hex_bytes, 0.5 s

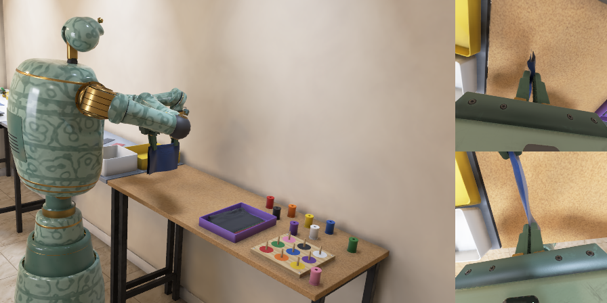R -280 588 2003, 13 98 17, 75 1 -66, 2. L -198 588 2099, 0 100 0, 75 0 -66, 8. Base. Camera 754, 2 28 96, 100 -8 0

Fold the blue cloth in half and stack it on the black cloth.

8028027D6800800800F8B7F78027D5800800800F46800800800
